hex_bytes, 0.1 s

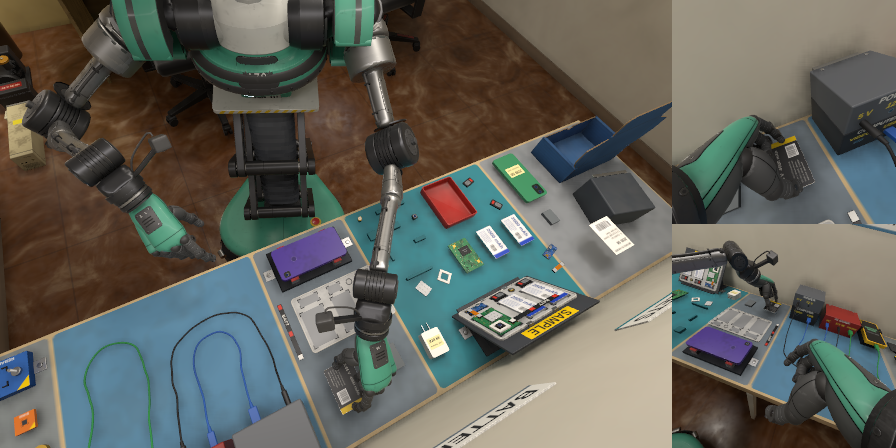R -223 632 300, 38 91 19, 44 0 -90, 45, tips 15 6 125, 15 89 126, 6 43 74, -10 40 66, -21 39 60. L 64 716 46, -35 92 -19, -45 1 89, 42, tips 16 -8 125, 15 -86 126, 6 -44 67, -10 -42 60, -22 -40 54. Base. Camera 754, 5 88 48, 100 -6 0

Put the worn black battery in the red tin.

80080080080080080086A80080080080080080080080080080080080080080080080C7FB7F3800800800B7880B7F380080D819800800800800800800800800800800800800800
